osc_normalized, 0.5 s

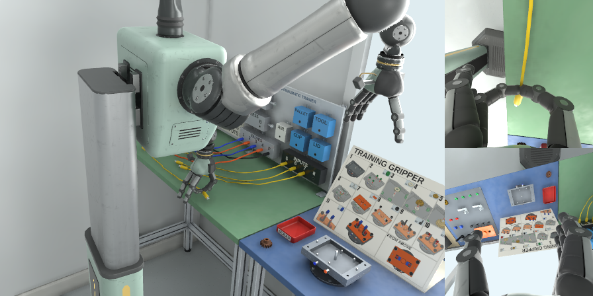R 478 -312 1337, 0 0 -100, 0 100 0, 126, tips 0 -75 145, 23 74 147, 0 74 147, -23 74 147. L 277 217 892, -6 -7 -100, 99 11 -7, 0, tips 0 9 129, 23 -81 144, 0 -4 129, -23 -84 143. Base. Camera -353 -964 1707, 47 78 -42, 87 -49 6

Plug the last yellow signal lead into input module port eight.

[0.000, 0.000, 0.000, 0.000, 0.000, 0.000, -1.00, 0.000, 0.000, 0.000, 0.000, 0.000, 0.000, 0.000, 0.000, 0.000, 0.000, 0.000, 0.000, 0.072, -0.029, 0.054, -0.009, -0.009, 0.068, 1.00, 0.000, 0.000, 0.000, 0.000, 0.023, 0.004, 0.000, 0.000, 0.000, 0.000, 0.022, 0.010, 0.000, 0.000, 0.000]
